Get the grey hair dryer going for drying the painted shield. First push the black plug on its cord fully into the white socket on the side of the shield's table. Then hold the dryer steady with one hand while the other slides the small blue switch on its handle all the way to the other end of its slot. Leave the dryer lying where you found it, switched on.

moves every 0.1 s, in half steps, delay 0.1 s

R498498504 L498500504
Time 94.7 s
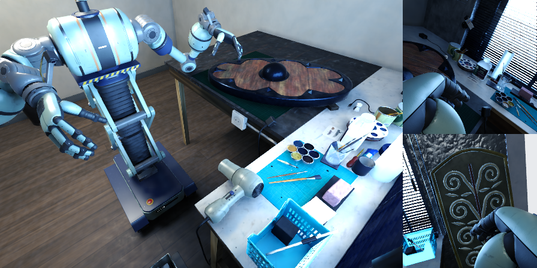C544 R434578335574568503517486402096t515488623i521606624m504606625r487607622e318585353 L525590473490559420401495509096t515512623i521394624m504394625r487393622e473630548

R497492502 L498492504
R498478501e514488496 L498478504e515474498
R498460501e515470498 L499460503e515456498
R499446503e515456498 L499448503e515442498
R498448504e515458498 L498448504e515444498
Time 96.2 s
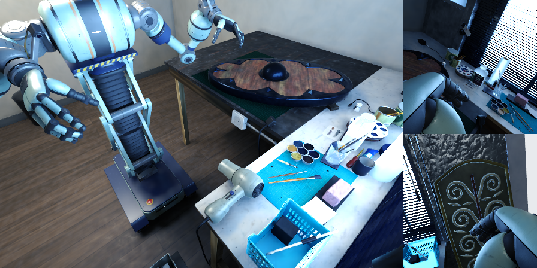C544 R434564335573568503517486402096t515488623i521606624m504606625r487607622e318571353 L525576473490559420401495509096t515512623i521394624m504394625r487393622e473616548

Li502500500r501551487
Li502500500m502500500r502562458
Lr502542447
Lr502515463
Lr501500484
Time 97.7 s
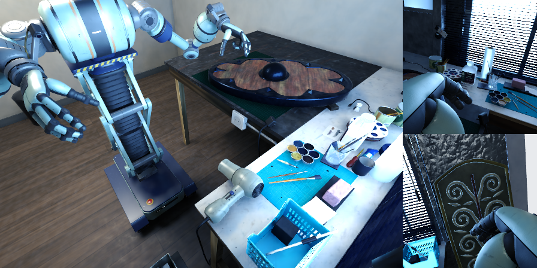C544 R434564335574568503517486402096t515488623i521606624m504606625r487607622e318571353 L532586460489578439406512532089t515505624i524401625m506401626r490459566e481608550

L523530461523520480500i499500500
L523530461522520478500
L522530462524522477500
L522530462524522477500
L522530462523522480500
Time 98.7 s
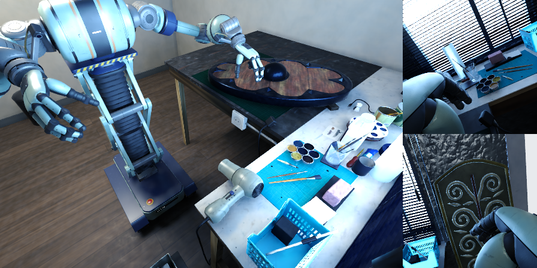C544 R434564335574568503517486402096t515488623i521606624m504606625r487607622e318571353 L545604440506597479434520572089t515505624i523401625m507401626r490459566e501585545

L523532463524520477500
L522532462522522478500
L521532460523522480500
L519534461523522480500
L519534461523522480500
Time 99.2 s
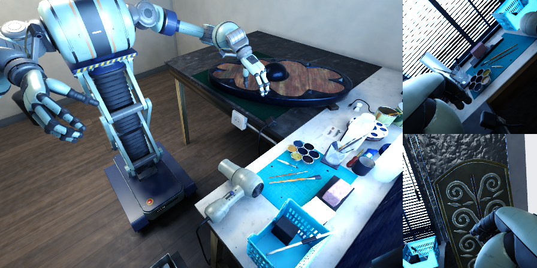C544 R434564335573568503517486402096t515488623i521606624m504606625r487607622e318571353 L552612430522598495451515586089t515505624i523401625m507401626r490459566e506586535

L520536463523522480500
L520534463523522480500
L519534461522522478500
L519534461524522477500
L518534464523520480500
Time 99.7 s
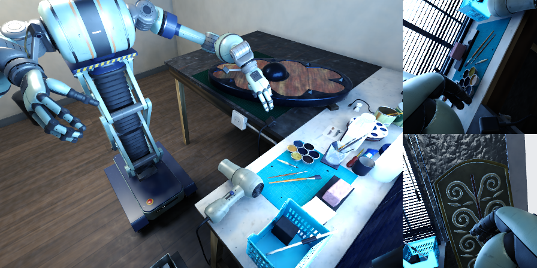C544 R434564335573568503517486402096t515488623i521606624m504606625r487607622e318571353 L559622419542590510474502596089t515505624i523401625m507401626r490459566e508592517

L517530469519518482500
L515526475516516484500
L510518482513512487500
L506512487509508492500
L501506495504504495500
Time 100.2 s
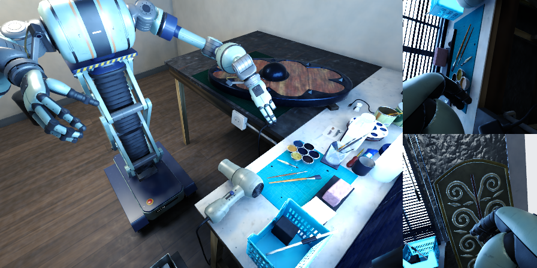C544 R434564335573568503517486402096t515488623i521606624m504606625r487607622e318571353 L563628412555582516486490598089t515505624i523401625m507401626r490459566e509594507

hold
hold
hold
hold
L499498503
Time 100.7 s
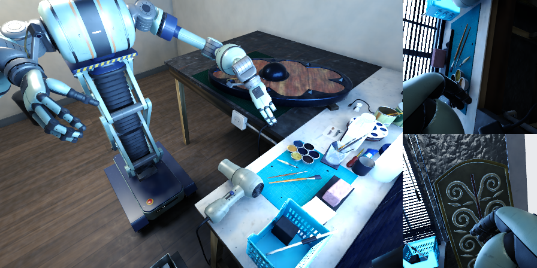C544 R434564335573568503517486402096t515488623i521606624m504606625r487607622e318571353 L563629411556581516486490599089t515505624i523401625m507401626r490459566e508594507

L502506503t500495500i500504500m500503500
L505518501498500501500t500492500i500507500m500507500
L511532503t500489500i500509500m500509500
L515538503498500501500t500489500i501510500m500510500
L517538506t500489500i500510500m500511500
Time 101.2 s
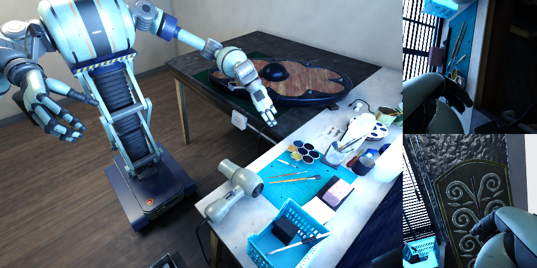C544 R434564335573568503517486402096t515488623i521606624m504606625r487607622e318571353 L566635411555582516486491599068t515494624i523411625m506410626r490459566e508596506

L516532507t500495500i500511500m500511500
L513524506t500496500i500505500m500505500
L509516507t500497500i500504500m500504500
L504510507t500501500i500501500m500501500
Lt501489499i500507499m500507498r500500498
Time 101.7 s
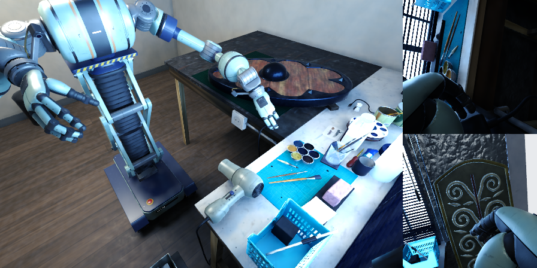C544 R434564335573568503517486402096t515488623i521606624m504606625r487607622e318571353 L569641412555582515486491599051t515487624i524420625m506420626r490459566e507597506

L499498503t500499500i500501500m500501500r500501500
Lt500494500i500503500m500503500
Lt499503501i500497501m500498501r500500501
Li500498500
hold
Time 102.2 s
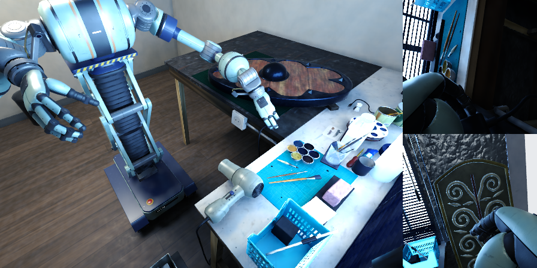C544 R434564335573568503517486402096t515488623i521606624m504606625r487607622e318571353 L569641412555582515486491599046t515484625i524422626m506422625r490460566e507597505

Lt500501500
hold
L496496505
hold
hold
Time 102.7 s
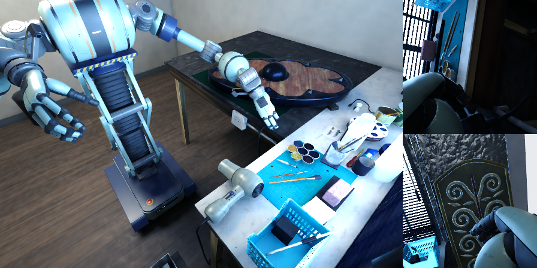C544 R434564335573568503517486402096t515488623i521606624m504606625r487607622e318571353 L569641412555582515486491599048t515485625i524422625m506422625r490460566e507597506

hold
Lt500496500i500503500m500504500
Lt500494500i500505500m500505500
Li500505500m500505500
Lt500495500i500505500m500505500
